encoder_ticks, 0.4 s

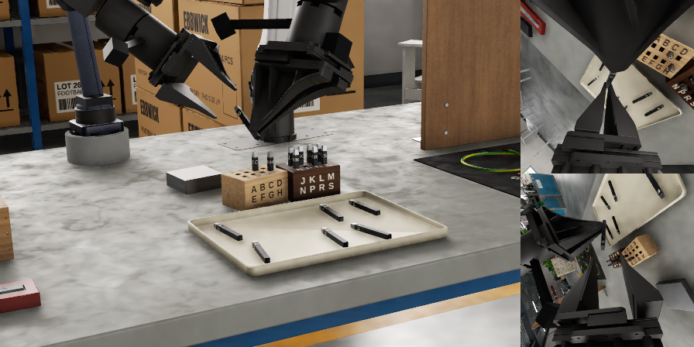R joints 57 -1 125 2 103 -93, 365 27 144, 61 54 -58, -29 -54 -79, 40. L joints 23 28 76 57 69 45, 430 42 121, 16 -45 -88, -26 84 -48, 5. Camera 1297 -476 330, -83 50 -26, 52 85 -3
2701,2042,3469,2076,3218,992,40,2315,2363,2908,2691,2837,2555,5

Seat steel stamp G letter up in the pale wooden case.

2665,2084,3475,2013,3192,950,40,2315,2363,2908,2691,2837,2555,0
